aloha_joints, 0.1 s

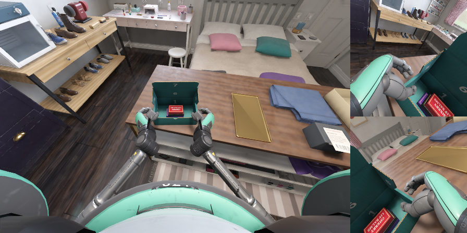R joints -10 17 -34 120 -51 -63 135, 450 -110 911, 79 36 -50, 42 -91 0, 26, tips 15 26 125, 24 67 125, 7 67 125, -10 40 66, -22 39 59. L joints -10 17 -34 121 -49 -63 133, 450 109 917, 78 -38 -50, -43 -90 0, 26, tips 15 -26 124, 23 -67 126, 6 -67 125, -10 -40 66, -21 -39 59. Torso joints 327. Base. Head 0 52. Camera 97 0 1374, 58 0 -81, 0 -100 0
[-0.170, 0.299, -0.593, 2.120, -0.856, -1.101, 2.329, 0.27, 0.015, -0.026, 0.124, 0.023, -0.067, 0.126, 0.006, -0.067, 0.125, -0.010, -0.040, 0.066, -0.021, -0.039, 0.059, -0.169, 0.296, -0.600, 2.096, -0.888, -1.101, 2.362, 0.27, 0.015, 0.026, 0.125, 0.024, 0.067, 0.125, 0.007, 0.067, 0.125, -0.010, 0.040, 0.066, -0.022, 0.039, 0.059, 0.327, 0.000, 0.000, 0.000, -0.001, 0.900]

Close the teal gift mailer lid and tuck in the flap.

[-0.204, 0.477, -0.528, 2.243, -0.639, -1.047, 2.227, 0.17, 0.015, -0.031, 0.124, 0.023, -0.061, 0.126, 0.006, -0.062, 0.125, -0.010, -0.040, 0.065, -0.021, -0.040, 0.059, -0.267, 0.378, -0.613, 2.171, -0.935, -1.031, 2.435, 0.17, 0.015, 0.032, 0.125, 0.024, 0.062, 0.125, 0.007, 0.062, 0.125, -0.010, 0.040, 0.065, -0.021, 0.039, 0.059, 0.327, 0.000, 0.000, 0.000, -0.001, 0.900]
